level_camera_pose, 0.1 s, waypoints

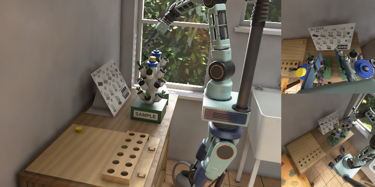R 58 368 1786, -58 81 -2, -1 2 100, 54. Base. Camera 790, 2 36 93, 100 -5 0
R514592697442581498499502600054 B500500500

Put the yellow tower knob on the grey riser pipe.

R505594686441581496497503600054
